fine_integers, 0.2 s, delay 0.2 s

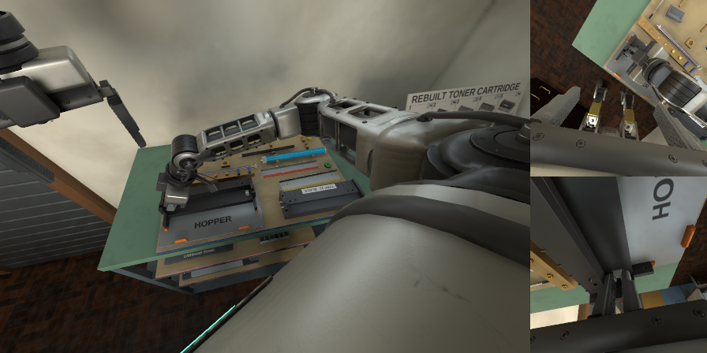R 467 10 54, 21 45 -87, -91 42 0, 11. L 402 38 317, 0 0 -100, 0 -100 0, 110. Base. Head -38 51. Camera 100 -46 499, 50 -38 -78, -61 -79 0
46670,1042,5433,-14353,22549,3825,1118,40171,3783,31726,31413,4,0,11000,0,0,0,-6561,8937

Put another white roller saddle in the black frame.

46635,1023,5293,-14362,22563,3806,2618,40172,3775,31723,31414,2,-1,11000,-2,-7,0,-6553,8936
